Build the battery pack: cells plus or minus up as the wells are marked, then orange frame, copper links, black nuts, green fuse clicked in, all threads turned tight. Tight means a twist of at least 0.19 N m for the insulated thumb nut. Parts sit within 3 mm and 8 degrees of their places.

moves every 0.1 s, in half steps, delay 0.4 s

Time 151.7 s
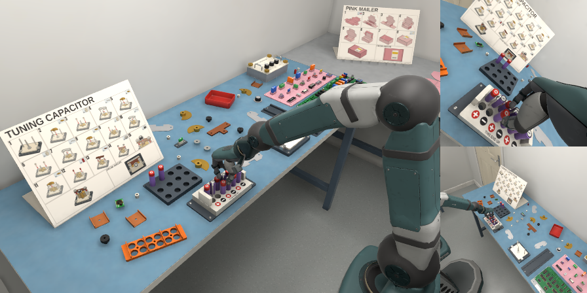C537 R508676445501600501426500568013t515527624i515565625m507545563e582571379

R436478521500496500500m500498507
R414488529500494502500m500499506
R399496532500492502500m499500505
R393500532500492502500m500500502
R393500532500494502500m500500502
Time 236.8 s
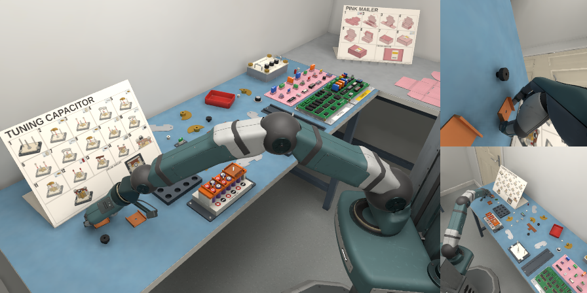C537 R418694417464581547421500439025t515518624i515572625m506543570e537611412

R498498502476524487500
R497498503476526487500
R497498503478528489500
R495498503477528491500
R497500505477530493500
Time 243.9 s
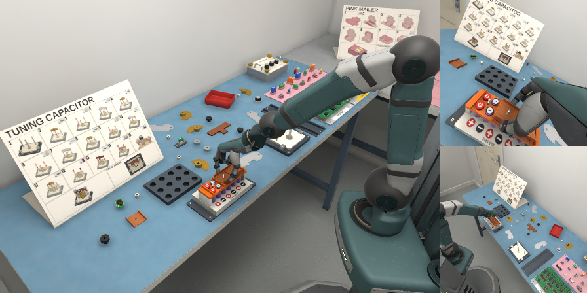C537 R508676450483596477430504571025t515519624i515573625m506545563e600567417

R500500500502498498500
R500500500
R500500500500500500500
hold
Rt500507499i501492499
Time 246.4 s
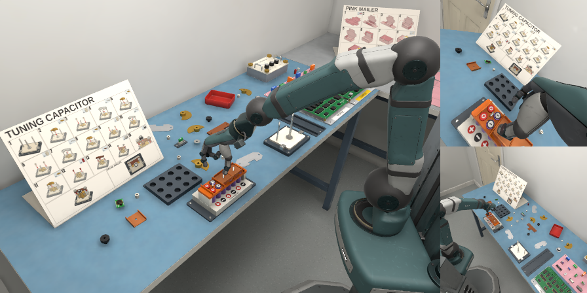C537 R500667446497599487413504549035t515512624i515581626m506543574e600567416

R460500477515468497500
R460500477517468497500
R460500475516468499500
R460500475516470501500
R460502477518470502500
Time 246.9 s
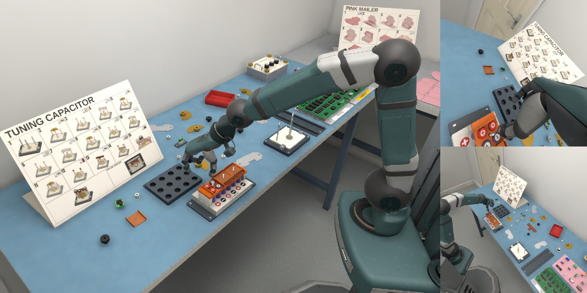C537 R489667441504600502402503521035t515512624i515581626m506543574e591569418

R460502475518470502500
R458500475518470504500
R458500475519470506500
R458500475519470506500
R456500474519472508500
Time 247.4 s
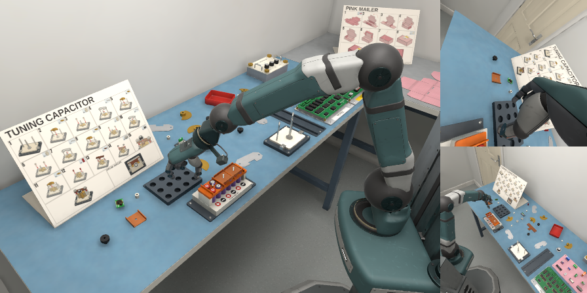C537 R478667436501598520400503492035t515512624i515581626m506543574e583572418

R453502471519472508500
R451502471520472510500
R449502471520472512500
R447502470520474512500
R446506468519476514500
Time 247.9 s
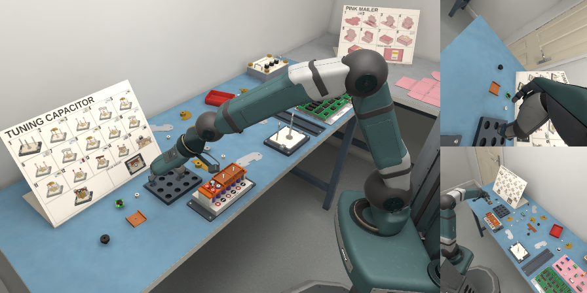C537 R466667430488593535406501465035t515512624i515581626m506543574e576575416

R447512470517478514500
R456528474514482511500
R467544481510488510500
R484556490
R495560495502498502500
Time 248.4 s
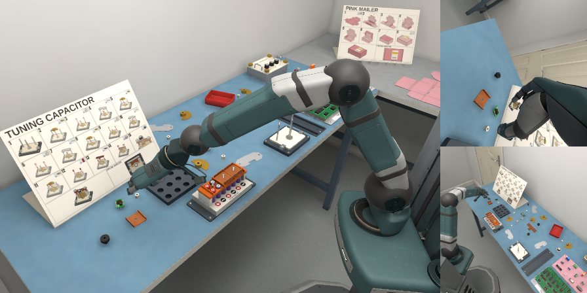C537 R450668423468583547417500444035t515512624i515581626m506543574e567579414

R500548498
R500532498
R500514500
hold
R500500500
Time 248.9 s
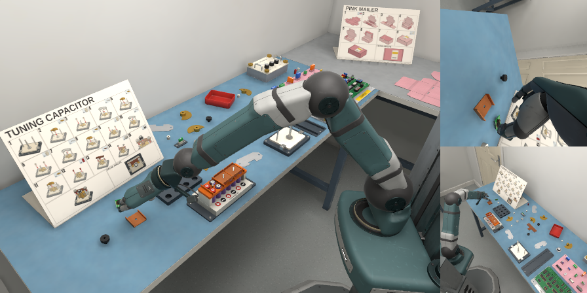C537 R444681420461578549422500437035t515512624i515581626m506543574e558586413

hold
R502502500
R502512498
R502524498
R500538498
R500544502
R502536502
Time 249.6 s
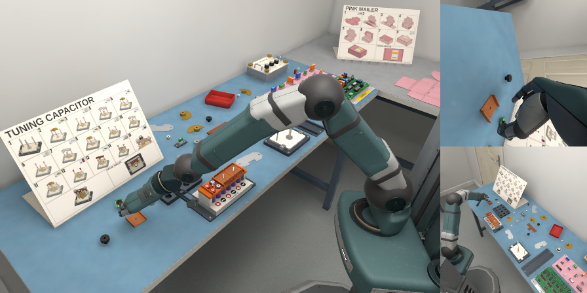C537 R444684420460578549422500437035t515512624i515581626m506543574e556588413

R502522500
hold
R498502498
hold
hold
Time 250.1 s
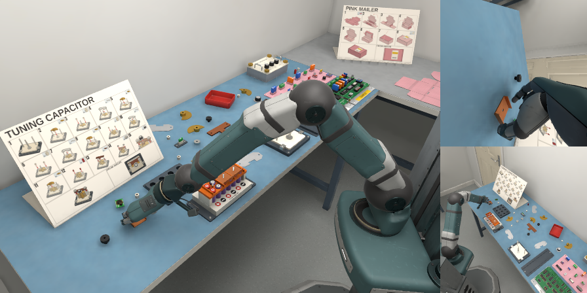C537 R444693420460578549422500437035t515512624i515581626m506543574e552591413

Rt500505500i500495500
hold
Ri500495500
Rt500504500i500495500
Rt500504500i500494500
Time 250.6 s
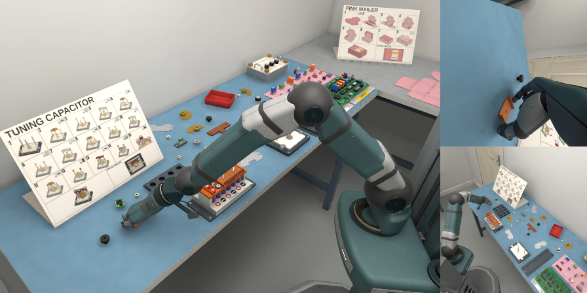C537 R444694419460578549422500437035t515512624i515581626m506543574e551592413

Ri500494500
Ri500497499
Rt500505499i500495499m500500497
hold
Rt500507499i500493499m500500497
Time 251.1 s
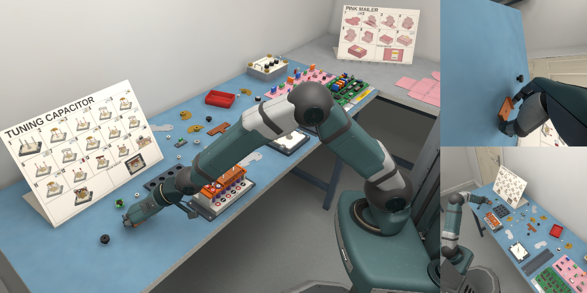C537 R444694419460578549422500437026t516518625i515574626m506543574e551592413

Rm500500497
hold
Rm500500497
hold
R500500500497502497500
R500498502493506494500m500501498
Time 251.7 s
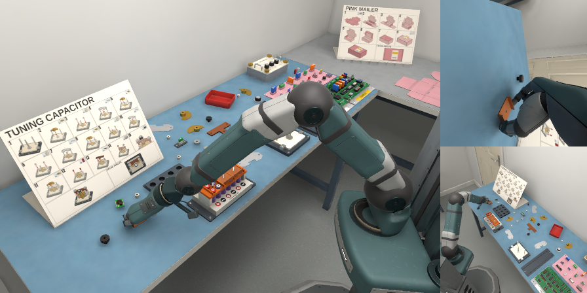C537 R444694419460578549422500437025t515518624i515573625m506543570e551592413

R498498502488512491500
R498498502482516488500
R497498503479520485500
R495498503477524485500
R495498503476526487500
R497498503478526489500
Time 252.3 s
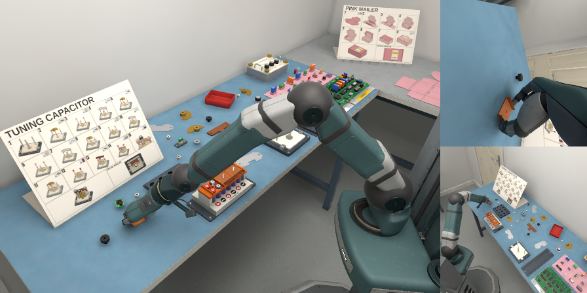C537 R444694419467583546418500442026t515518624i515573625m506544566e551592413

R497498503477526491500
R497498503477528493500
R497498503477528493500
R497498503477530493500
R499500506478530495500
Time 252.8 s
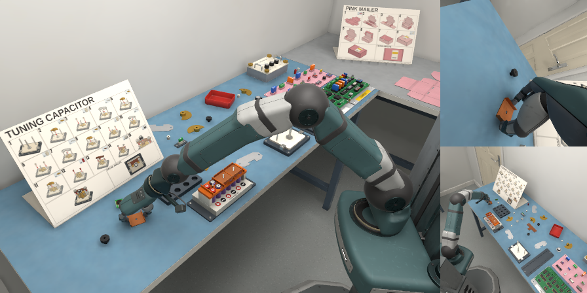C537 R444694420487594532407500463026t515518624i515573625m506544566e550594414

R499500506478530497500
R499500504478530499500
R499500504480530500500
R501500506479530502500
R501500506479530502500t499506499i501494499
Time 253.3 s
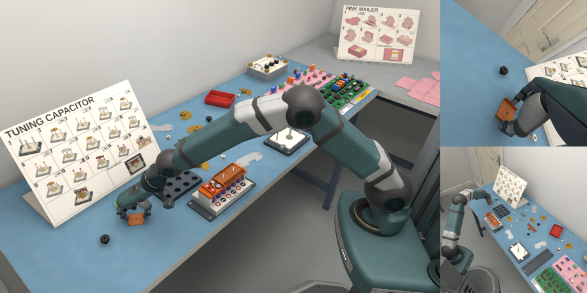C537 R444694420499599512401500490026t515518624i515573625m506544566e548595416

R501500504479530504500
R501500504478530506500
R503500505480528506500
R503500505480528508500
R503500505478528508500
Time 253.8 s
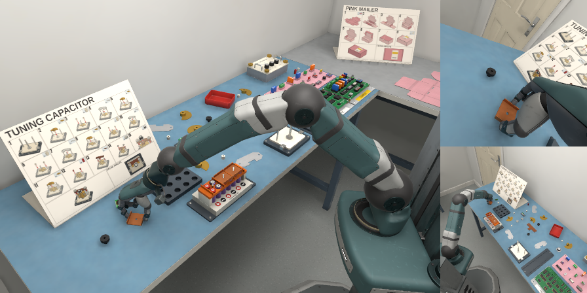C537 R444694421498600492402500518026t515518624i515573625m506544566e548595417

R503502503478528509500
R503502503479528512500
R503502505479526514500
R505502503478526516500
R505502503478524516500
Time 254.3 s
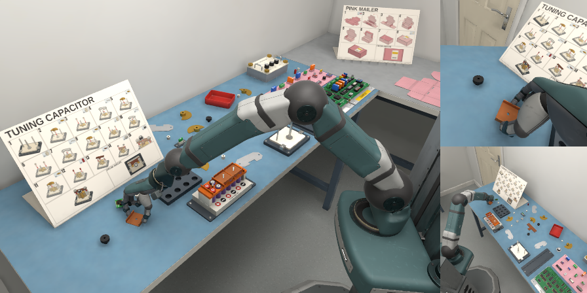C537 R444694421487596474410500545026t514518624i515573625m506544566e550594418

R503500503481520514500
R504494501485514511500
R502478500492508509500t502506499
R502456500495504503500
R500432500498502502500
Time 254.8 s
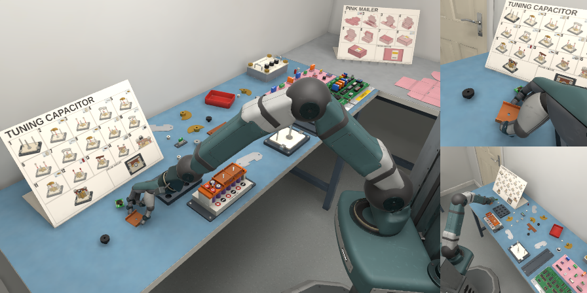C537 R444694421466586461424500565026t514518624i515573625m506544566e551592418

R502414500
R507412504
R519420508502500498500
R539440517503500497500
R562462526505500495500
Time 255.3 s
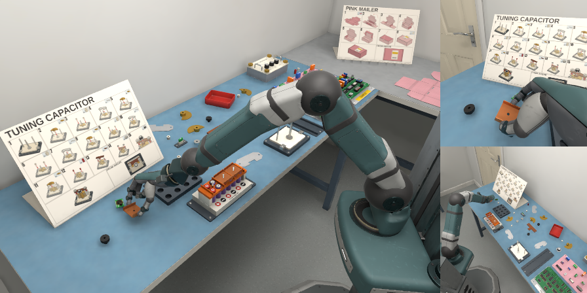C537 R445682421459581458428500569026t515518624i515573625m506544566e556588418

R583480534508500493500
R596494541508502491500
R601500542508502491500
R601500542508502491500
R601500544508504491500
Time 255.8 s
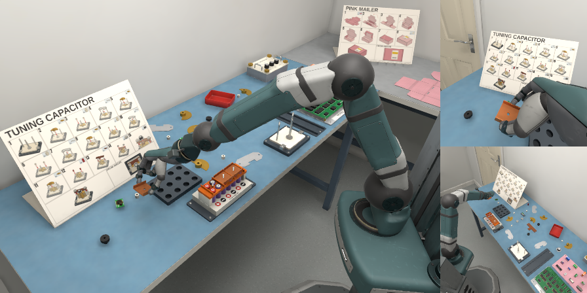C537 R455666426461584461428499570026t515518624i515573625m506544566e570578418

R599502544508504491500
R586504537508504493500
R571508532506504493500
R548512525
R527512516503502497500
